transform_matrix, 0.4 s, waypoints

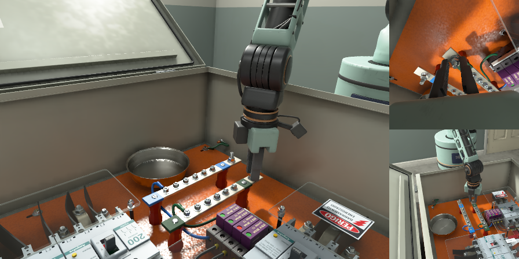R 636 -60 694, 0 0 -100, 57 82 0, 19. Camera 1043 220 1005, -60 -69 -39, -76 65 2
matrix: -0.821 0.572 0.000 0.636 0.572 0.821 -0.001 -0.060 -0.001 -0.001 -1.000 0.694; gripper: 0.019

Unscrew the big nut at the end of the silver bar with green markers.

matrix: -0.617 0.787 -0.001 0.637 0.787 0.617 -0.001 -0.060 0.000 -0.002 -1.000 0.694
